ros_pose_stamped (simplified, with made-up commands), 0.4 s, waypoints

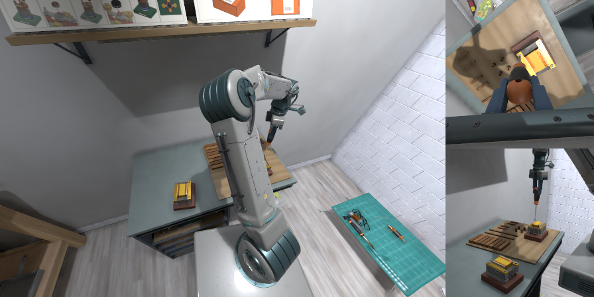R 497 -187 270, 1 0 -100, -93 36 -1, 31. Base. Camera 1 137 748, 67 -11 -73, -17 -99 0
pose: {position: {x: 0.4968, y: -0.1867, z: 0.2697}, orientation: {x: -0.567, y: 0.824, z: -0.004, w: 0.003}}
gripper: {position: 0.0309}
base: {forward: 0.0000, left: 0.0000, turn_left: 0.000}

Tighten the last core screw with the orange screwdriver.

pose: {position: {x: 0.4977, y: -0.1855, z: 0.2666}, orientation: {x: -0.147, y: 0.989, z: -0.002, w: 0.001}}
gripper: {position: 0.0214}
